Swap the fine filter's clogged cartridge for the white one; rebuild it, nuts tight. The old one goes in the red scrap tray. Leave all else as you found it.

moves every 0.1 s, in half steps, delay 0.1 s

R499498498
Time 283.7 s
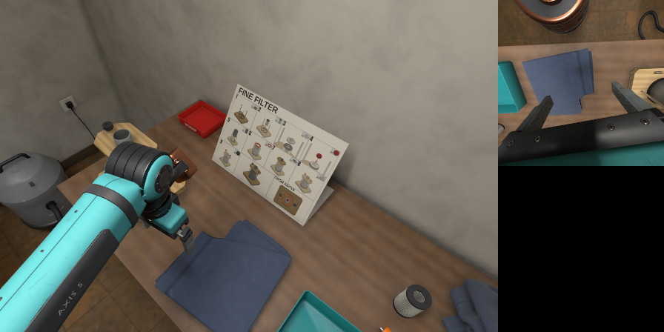C550 R458651325500600500414500551110

E490493
E465477
E430453
E398432
E378418
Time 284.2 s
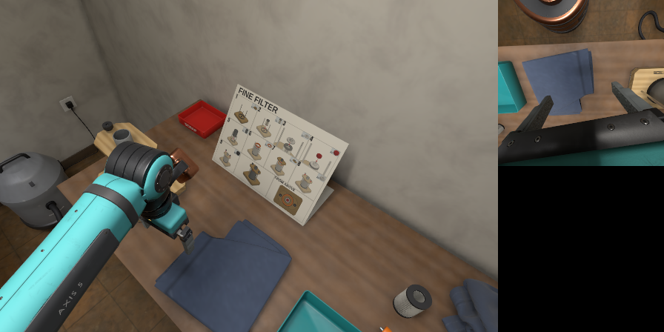C550 R458651325500600500414500551110

E377417
E395429
E429452
hold
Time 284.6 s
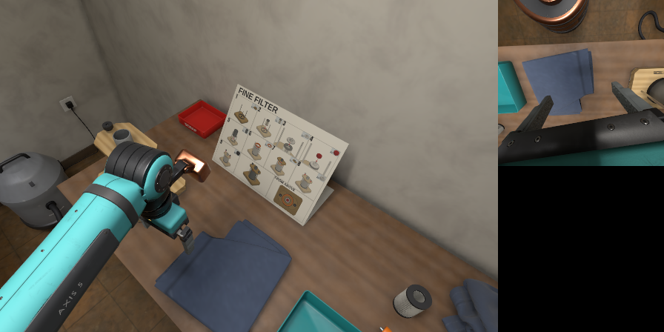C550 R458651325500600500414500551110

hold
hold
hold
hold
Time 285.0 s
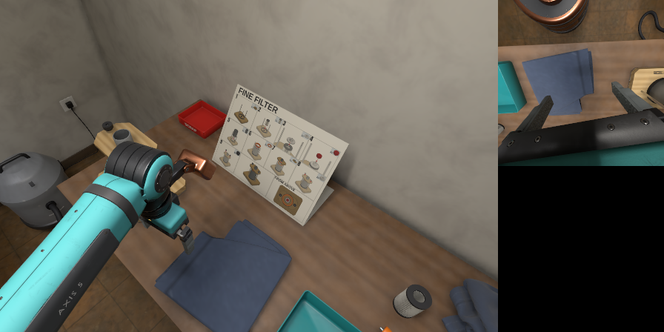C550 R458651325500600500414500551110

hold
R500488500500542500460
R499480503500584500460
R499474503500618500460
R500472503500626500462
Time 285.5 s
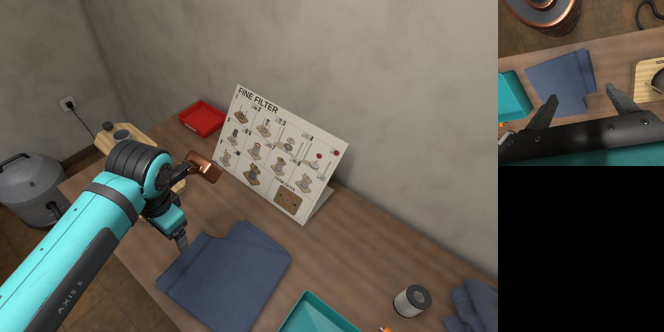C550 R458650326500600500428500569078

R499472504500628500500
R499470506500630500500
R499472506498630500500
R500472504498630500500
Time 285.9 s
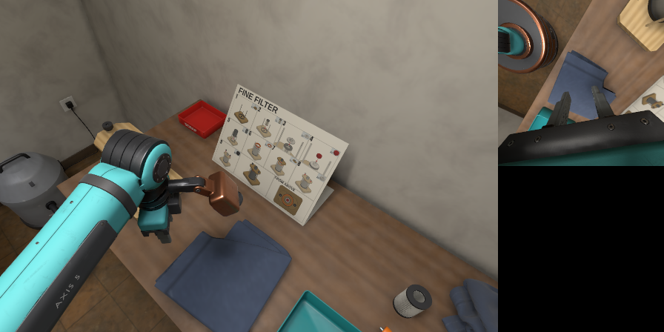C550 R458645327500600501499499600040

R499472504498628500500
R500472504500628500500
R499472506500628500500
R499472504500624500500
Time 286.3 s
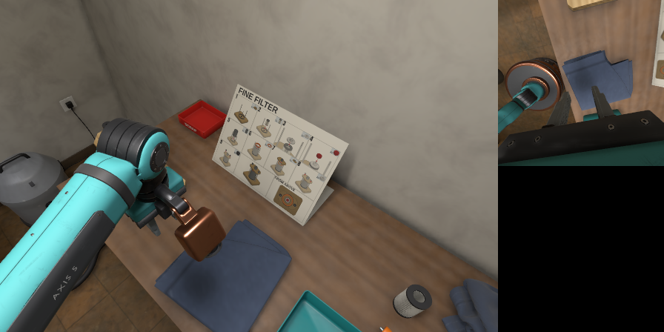C550 R458641328500600500572500569040

R499476502499602502500
R499482502500576500500
R500488500500546500500
R500494500500526500500
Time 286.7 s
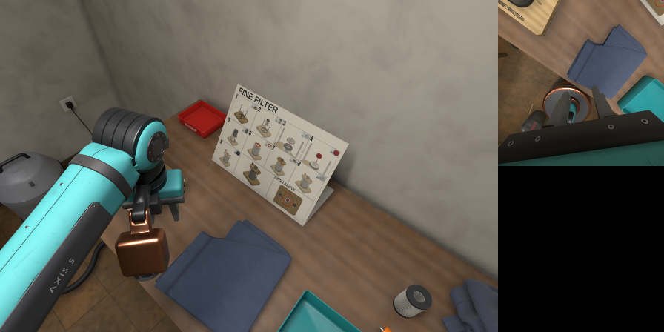C550 R458636329500600500600500509040

R500496498
R500498498500504502500
hold
R500498496500500500500
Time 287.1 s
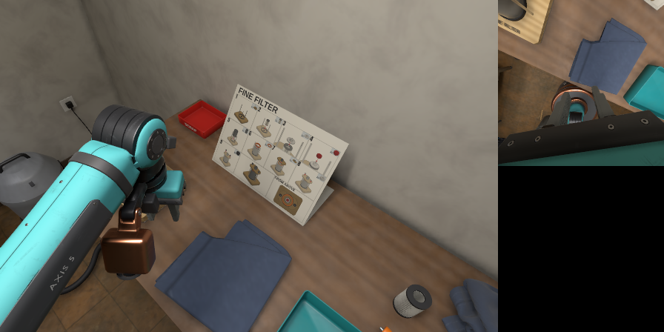C550 R458636329500600500600500497040

hold
hold
R498496498
hold
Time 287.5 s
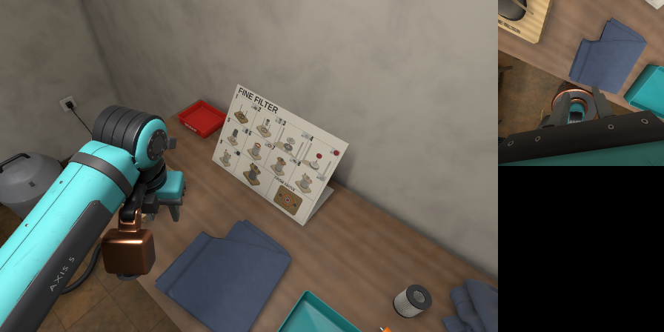C550 R458636329500600500600500497040

R498496498
R498496496
hold
hold
R500496498
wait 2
B501502500
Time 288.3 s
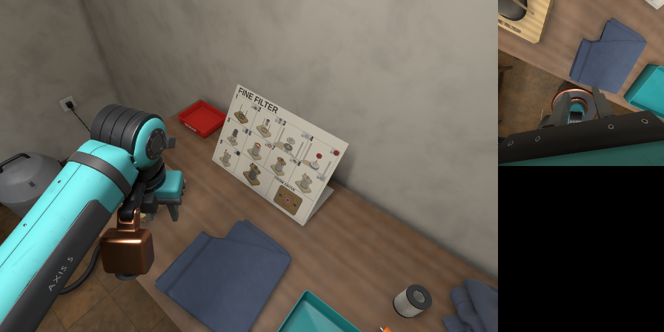C550 R458635329500600500600500497040

B505509500
B512520500
B519531499
B526541499
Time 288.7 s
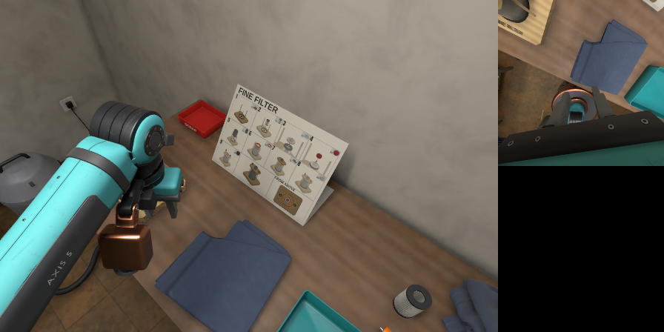C550 R456635332500600500600500497040

B530548499
B534554499
B535557499
B536559499
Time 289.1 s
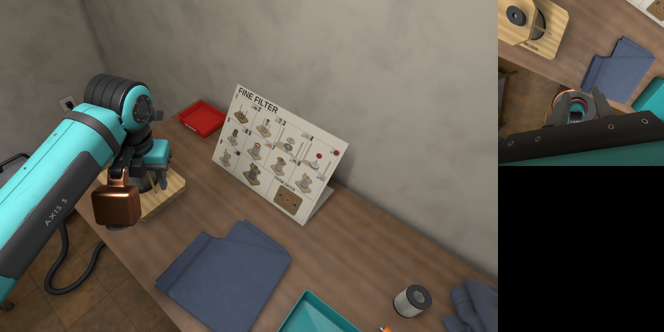C550 R447635352500600500600500497040

B535557499
B533553499
B528546499
B523538499
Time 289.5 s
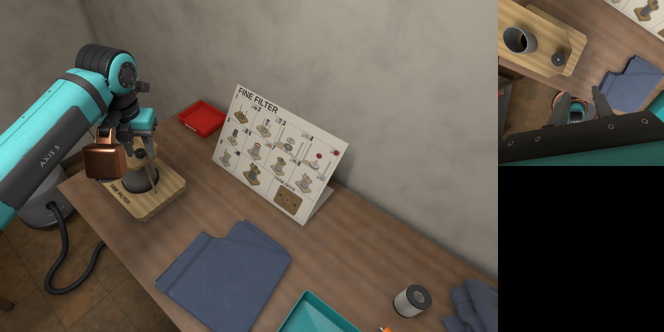C550 R434635376500600500600500497040

B517528499
B510517500
hold
hold
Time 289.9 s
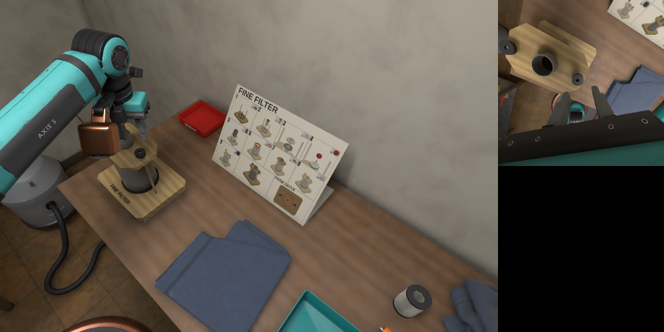C550 R428635388500600500600500496040

hold
hold
R494518502500504500500
R490540500500506500500
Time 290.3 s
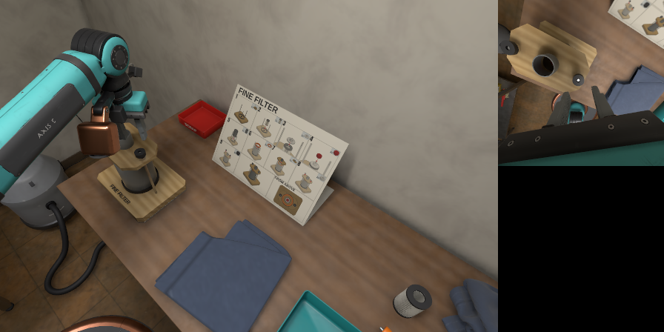C550 R428635388500600500600500496040

R490566500500506500500
R496578500
R500576498
R500562498
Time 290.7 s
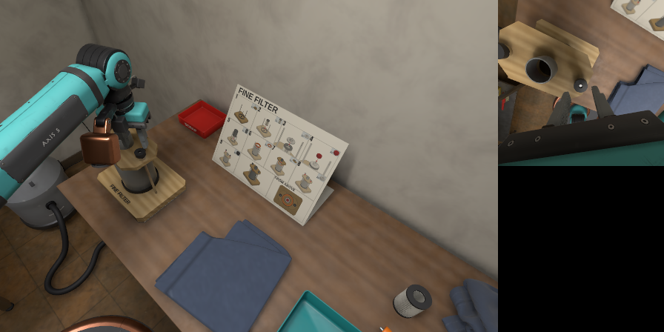C550 R426645389500600500600500493040

R500534496
hold
R500500498
R500498498
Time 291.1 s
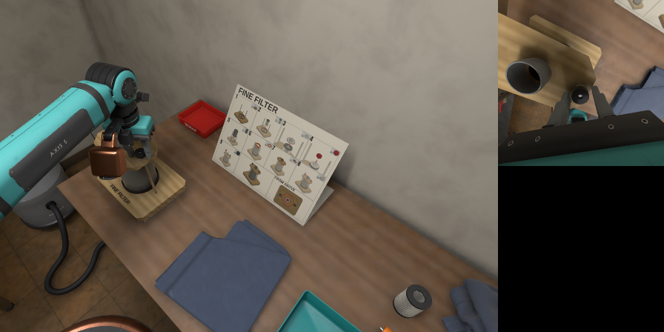C550 R427654388500600500600500493040

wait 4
R500498498
hold
hold
R500498498500500500460
hold
hold
